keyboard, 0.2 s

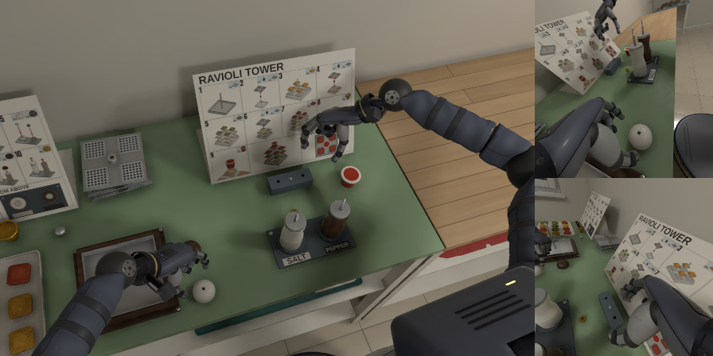R 194 863 611, -22 89 -40, -87 1 49, 64, tips 15 7 124, 24 86 125, 7 86 125, -10 40 66, -21 40 60. L -95 957 309, 29 94 -18, -53 0 -85, 42, tips 15 -8 124, 15 -86 125, 6 -43 74, -10 -40 66, -21 -39 60. Base. Camera 1015, 6 85 52, 100 -7 0

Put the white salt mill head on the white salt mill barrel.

L> d7 f11 s5
